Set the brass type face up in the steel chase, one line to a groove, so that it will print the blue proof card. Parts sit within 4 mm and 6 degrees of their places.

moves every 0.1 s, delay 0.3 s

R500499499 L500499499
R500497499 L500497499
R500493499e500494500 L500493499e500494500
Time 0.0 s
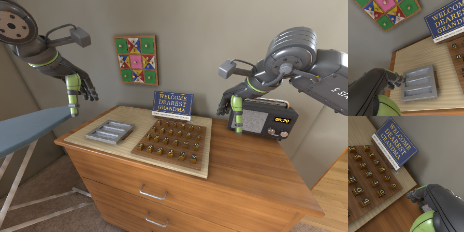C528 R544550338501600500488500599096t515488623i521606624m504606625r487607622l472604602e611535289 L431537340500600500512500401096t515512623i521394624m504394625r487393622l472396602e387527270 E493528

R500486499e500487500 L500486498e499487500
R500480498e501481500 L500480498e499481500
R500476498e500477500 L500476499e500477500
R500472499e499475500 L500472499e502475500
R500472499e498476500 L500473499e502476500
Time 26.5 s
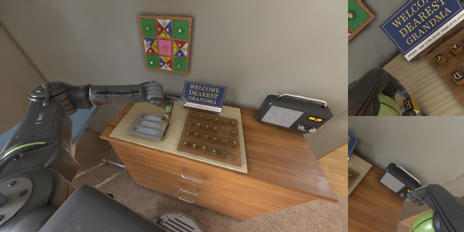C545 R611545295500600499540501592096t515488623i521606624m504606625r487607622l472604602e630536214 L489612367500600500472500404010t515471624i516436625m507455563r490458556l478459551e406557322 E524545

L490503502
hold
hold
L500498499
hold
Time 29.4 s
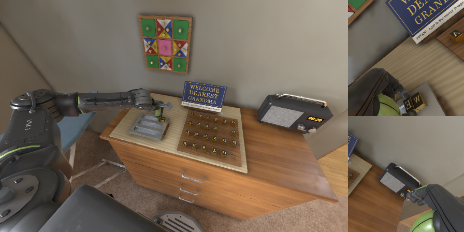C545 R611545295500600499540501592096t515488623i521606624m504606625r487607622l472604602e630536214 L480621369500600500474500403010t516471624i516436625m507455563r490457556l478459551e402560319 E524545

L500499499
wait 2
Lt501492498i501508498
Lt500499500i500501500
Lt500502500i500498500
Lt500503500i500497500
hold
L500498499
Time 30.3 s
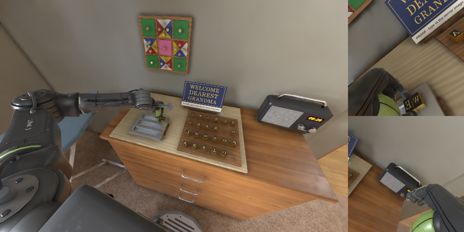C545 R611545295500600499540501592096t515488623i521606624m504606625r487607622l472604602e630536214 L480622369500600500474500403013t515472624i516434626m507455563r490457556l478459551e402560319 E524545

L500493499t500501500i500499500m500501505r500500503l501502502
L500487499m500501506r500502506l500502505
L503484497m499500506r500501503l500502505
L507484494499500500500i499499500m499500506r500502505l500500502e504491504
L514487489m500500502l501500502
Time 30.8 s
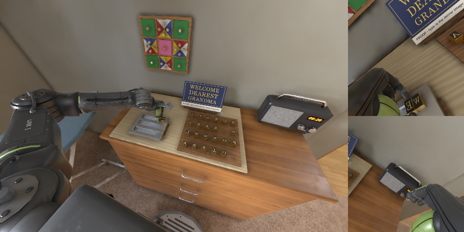C545 R611545295500600499540501592096t515488623i521606624m504606625r487607622l472604602e630536214 L480619369500600500474500403015t515474624i516432626m507456567r490457559l479460553e402559319 E524545

L521490486500500500500m500500502r500502503
L528495481m500500502r500500502l501501502
L534497477500501500500r500500502l500500502
L539499474m500500502
L540500473
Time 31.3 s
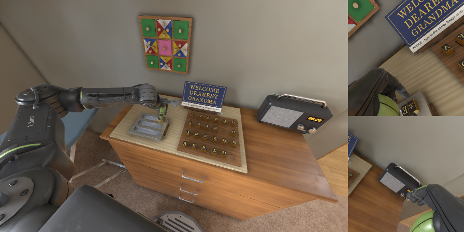C545 R611545295500600499540501592096t515488623i521606624m504606625r487607622l472604602e630536214 L489614364500600500474500403016t515475624i515430626m506457572r490460565l479461558e408558323 E524545

L537501474500501500500e537502516
L533501477
L527503482
L520506486
L512507491
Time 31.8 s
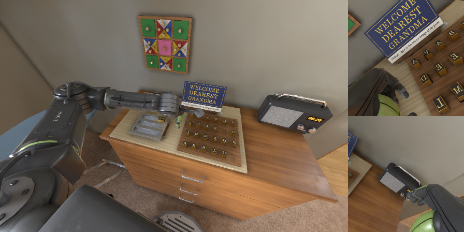C545 R611545295500600499540501592096t515488623i521606624m504606625r487607622l472604602e629536214 L509614351500600500472500404016t515475624i515430626m506457574r490460566l478461559e425560332 E524545

L507505494
hold
hold
hold
hold
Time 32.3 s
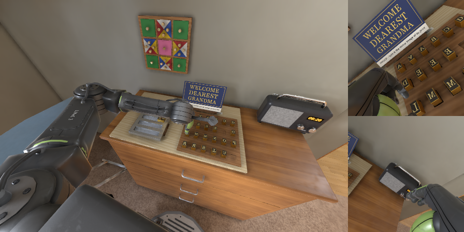C545 R611545295500600499540501592096t515488623i521606624m504606625r487607622l472604602e629536214 L516617346500600500472499404016t515475624i515430626m506457574r490460566l478461559e433563334 E524545

hold
L498500500
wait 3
L499504499t500503501i500498500
L499509499501501499500
L500511499t500502500
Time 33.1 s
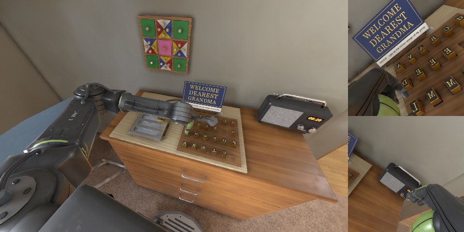C545 R611545295500600499540501592096t515488623i521606624m504606625r487607622l472604602e629536214 L516617346500600500472499404016t515475624i515430626m506457574r490460566l478461559e433563333 E524545

L500511499
L499509499
L499506500
hold
hold
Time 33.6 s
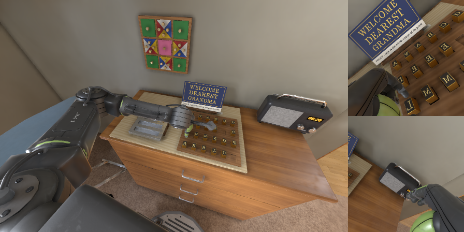C545 R611545295500600499540501592096t515488623i521606624m504606625r487607622l472604602e629536214 L516623346500600500471500404020t515477624i515429626m506457574r490460566l478461559e433566333 E524545

hold
Lt500495500i500506500
hold
Lt500495500i500506500
Lt500496500i500506500
Lt500499500i500503500
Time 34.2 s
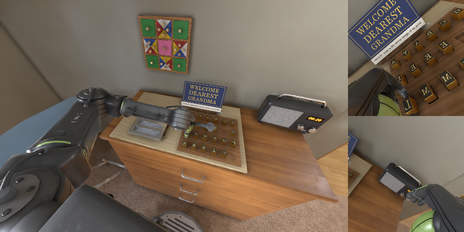C545 R611545295500600499540501592096t515488623i521606624m504606625r487607622l472604602e629536214 L516624346500600500471500404014t515474624i515433626m506457574r490460566l478461559e433566333 E524545

Lt500495499i501507498r500500499
Lt501488497i502513496m500500497r500500497l501499498
Lt501483495i502517494
Lm500500497r500500497l501499497
Lt501482494i503517494m500500497r500500497
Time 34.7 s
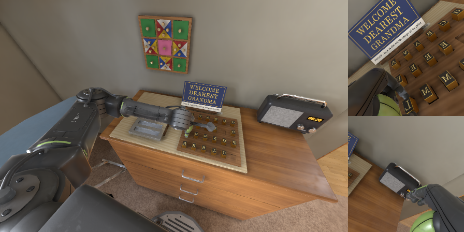C545 R611545295500600499540501592096t515488623i521606624m504606625r487607622l472604602e629536214 L516624346500600500471500404011t515472624i515436626m506457573r490460565l479461558e433566333 E524545

L499493499t501482495m500500497l500500498
L498487500m500500497r500500497l500500498
L495480502e496486501
L490477504m500500497r500499497l500499498
L482480509
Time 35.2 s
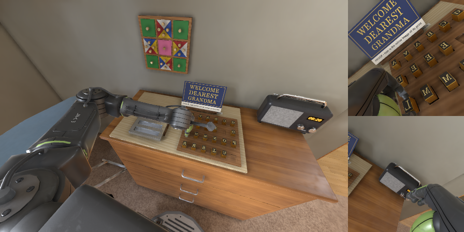C545 R611545295500600499540501592096t515488623i521606624m504606625r487607622l472604602e629536214 L516621346500600500471500404010t515471624i515437625m507456568r490460561l479460555e432565333 E524545

L475486514m500500497r500499498l500499498
L466492520
L459496524t502482495m500499498r500499498
L454499526
L453499527e460493478
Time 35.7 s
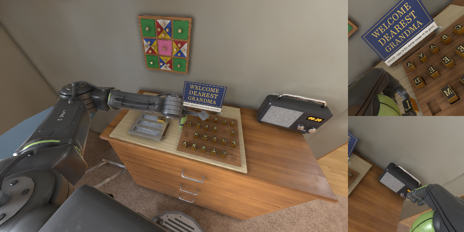C545 R611545295500600499540501592096t515488623i521606624m504606625r487607622l472604602e629536214 L505613353500600500471500404010t515471624i515437625m507456564r490459557l478459552e421560330 E524545

L455500526e467492479
L460500523
L468502518
L476503513
L485503508
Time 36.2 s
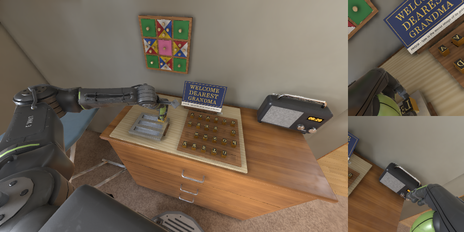C545 R611545295500600499540500592096t515488623i521606624m504606625r487607622l472604602e630536214 L482614366501600500471500404010t515471624i515437625m507455563r490458556l478459551e402557319 E524545

L490502505
L496501502
hold
hold
hold
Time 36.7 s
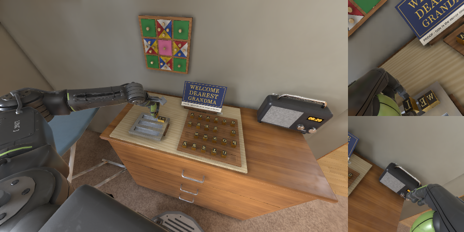C545 R611545295500600499540501592096t515488623i521606624m504606625r487607622l472604602e630536214 L474616371501600500471500404010t515471624i515437625m507455563r490458556l478459551e398557315 E524545

hold
hold
L500498499
L501498498
hold
L500498499
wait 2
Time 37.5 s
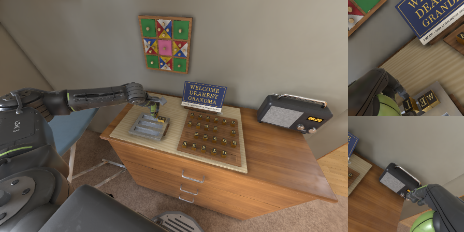C545 R611545295500600499540501592096t515488623i521606624m504606625r487607622l472604602e630536214 L475615371500600500471500404010t515471624i515437625m507455563r490458556l478459551e398557315 E524545

L500500500
L500501500499499501500
L500503499
L500504499
L500505499
L499505499
L499505499
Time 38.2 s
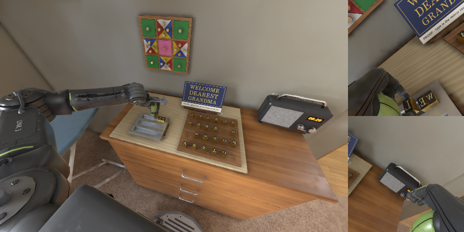C545 R611545295500600499540501592096t515488623i521606624m504606625r487607622l472604602e630536214 L475617371499600499472499404010t515471624i515437625m507455563r490458556l478459551e399558316 E524545

L499504499
L500504499
L500504499
L500504499
L501503499
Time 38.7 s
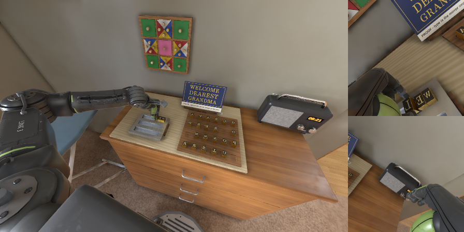C545 R611545295500600499540501592096t515488623i521606624m504606625r487607622l472604602e630536214 L475620371500600499472499404010t515471624i515437625m507455563r490458556l478459551e399559316 E524545

L502502498
L502501498
hold
L500499499
hold
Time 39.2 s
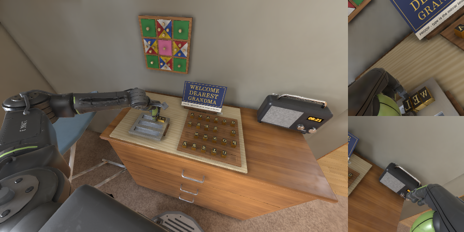C545 R611545295500600499540501592096t515488623i521606624m504606625r487607622l472604602e630536214 L475622371499600499472499404010t515471624i515437625m507455563r490458556l478459551e400560317 E524545

hold
Lt502488497i502511497
Lt500497499i500503499
Lt500502500i500499500
Lt500504500i500497500
Lt500504500i500496500
L500498499
L499493499t500501500m500501504r500500503l500501502
L500487499m500502507r500501504l501503503
L504483499t500499500m500502507r500503505l501502505
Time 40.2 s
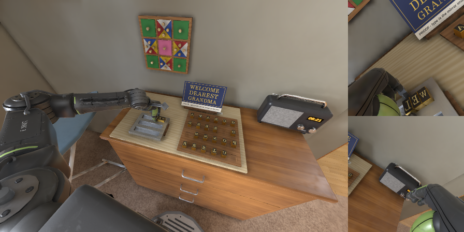C545 R611545295500600499540501592096t515488623i521606624m504606625r487607622l472604602e630536214 L476622371500600499472499404017t515476624i515432626m507455563r490458556l478459551e400560317 E524545

L509482499m500500503r500501505
L518485498m500500502r500500504l500500503
L527490497m500500502r500499503e518496515
L537495497r500500502l500500502
L544497496m500500502r500500502
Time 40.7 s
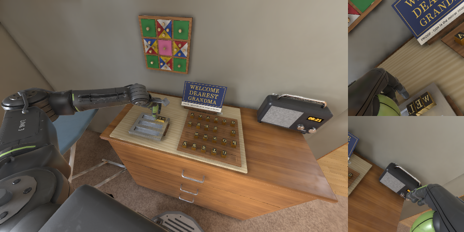C545 R611545295500600499540501592096t515488623i521606624m504606625r487607622l472604602e630536214 L478615371500600499472499404016t515476624i515431626m507457570r490460563l479461557e402558319 E524545

L550498495l500500502
L552499495m499499502
L553499495e549503519
L552499495e548502515
L552499495e551500512
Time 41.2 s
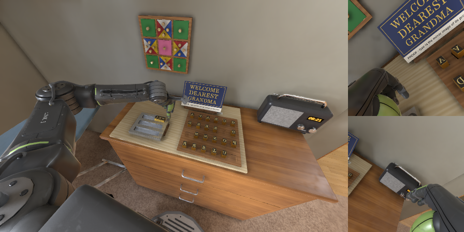C545 R611545295500600499540501592096t515488623i521606624m504606625r487607622l472604602e629536214 L501613369499600499472499404016t515475624i515431626m507458573r490459566l478461559e421559330 E524545

L552499495
L552498495
L552498495
L552499495
L551499496e551501493
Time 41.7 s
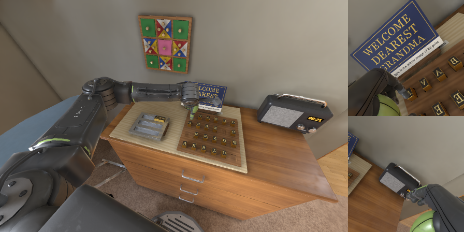C545 R611545295500600499540501592096t515488623i521606624m504606625r487607622l472604602e629536214 L529613367499600499472499404017t515475624i515431626m506457574r490459566l478461560e448559336 E524545

L547500496e548500490
L542501496501501499500e544499489
L533504497
L524505498
L515505498
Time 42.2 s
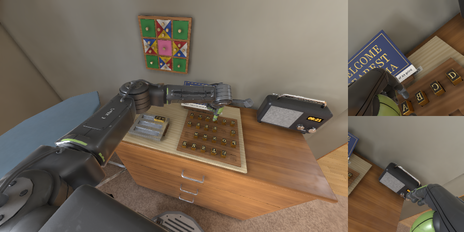C545 R611545295500600499540500592096t515488623i521606624m504606625r487607622l472604602e629536214 L556614365499600499472499404017t515475624i515431626m506457574r490459566l478461560e475561332 E524545

L508505498
L503502499
hold
hold
hold
